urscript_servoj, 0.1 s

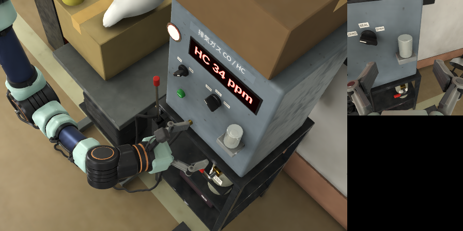R joints 88 3 111 69 -78 118, 226 -416 923, 92 -30 -24, -31 -95 0, 96. Torso joints 204. Base. Camera -128 -679 1794, 36 35 -86, 76 -65 5
servoj([1.5385, 0.0443, 1.9326, 1.2019, -1.3611, 2.0623])
rq_move(1)
set_torso([0.204])
set_base([0.000, 0.000, 0.0000])

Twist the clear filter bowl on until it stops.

halt
